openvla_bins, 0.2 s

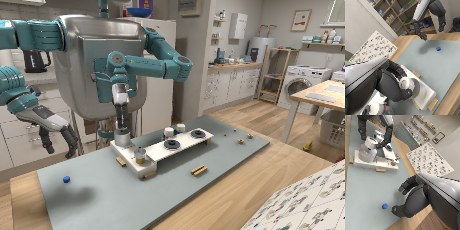R -316 101 531, -3 92 39, 98 10 -15, 44, tips 15 18 124, 24 77 126, 6 77 126. L -188 26 689, -4 93 37, -43 -35 83, 33, tips 15 -22 124, 24 -69 125, 6 -70 125. Base. Camera 436, 5 -92 -39

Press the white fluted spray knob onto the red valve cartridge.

128 128 128 128 128 128 116 128 128 128 128 128 128 128 128 128 128 132 130 128 128 128 47 128 128 128 128 128 128 128 128 128 128 128 128
